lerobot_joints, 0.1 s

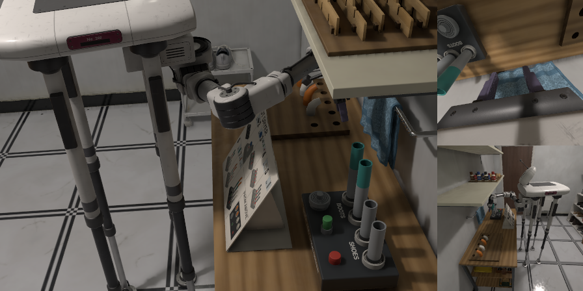R joints 88 101 -79 118 96 -85 44, 661 -204 265, 23 -5 -97, 21 98 0, 53. Torso joints 667. Base. Camera 47 -1393 1091, 15 80 -58, 97 -23 -7
{"j1.pos": 87.7, "j2.pos": 100.9, "j3.pos": -78.5, "j4.pos": 117.6, "j5.pos": 95.6, "j6.pos": -85.4, "j7.pos": 43.8, "grip.pos": 48, "t1.pos": 666.7, "forward.pos": 0.0, "left.pos": 0.0, "turn_left.pos": 0.0}

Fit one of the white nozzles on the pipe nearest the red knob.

{"j1.pos": 82.3, "j2.pos": 101.3, "j3.pos": -80.5, "j4.pos": 121.0, "j5.pos": 94.1, "j6.pos": -84.0, "j7.pos": 52.3, "grip.pos": 48, "t1.pos": 666.7, "forward.pos": 0.0, "left.pos": 0.0, "turn_left.pos": 0.0}
